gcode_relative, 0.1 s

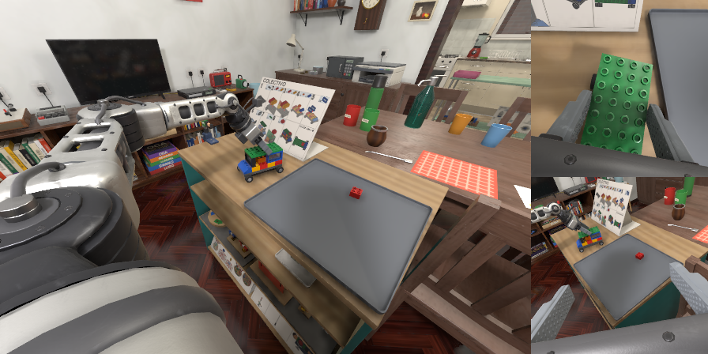R 338 -137 381, 51 77 -38, 85 -53 4, 110. L 538 524 105, 57 -16 -80, -29 -96 -1, 63. Base. Head 46 36. Camera 98 60 430, 56 58 -58, 72 -70 0

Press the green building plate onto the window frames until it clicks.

T2 G91 G1 X-0.6 Y0.2 Z1.3 A0.0 B0.0 C0.0 S51.6
